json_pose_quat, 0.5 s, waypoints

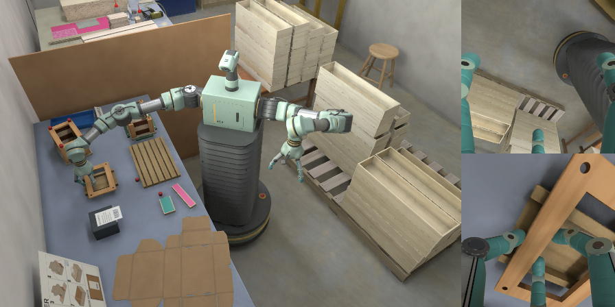R 491 -655 35, 0 0 -100, -64 77 0, 37, tips 0 -26 147, 23 13 147, -23 14 146. L 382 353 320, 0 0 -100, 24 -97 0, 142, tips 0 82 147, 71 -41 147, -71 -41 147. Base. Camera 1429 361 1444, -68 -18 -72, -25 97 0
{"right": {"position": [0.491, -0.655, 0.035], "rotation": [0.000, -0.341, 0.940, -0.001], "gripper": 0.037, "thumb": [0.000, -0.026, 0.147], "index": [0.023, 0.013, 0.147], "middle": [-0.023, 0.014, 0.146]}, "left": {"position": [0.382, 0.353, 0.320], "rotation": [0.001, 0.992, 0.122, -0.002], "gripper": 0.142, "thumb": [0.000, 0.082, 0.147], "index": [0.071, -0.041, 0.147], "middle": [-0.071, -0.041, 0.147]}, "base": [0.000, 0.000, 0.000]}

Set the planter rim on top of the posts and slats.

{"right": {"position": [0.373, -0.586, 0.154], "rotation": [-0.001, -0.480, 0.877, 0.000], "gripper": 0.022, "thumb": [0.000, -0.017, 0.144], "index": [0.015, 0.006, 0.143], "middle": [-0.016, 0.007, 0.143]}}
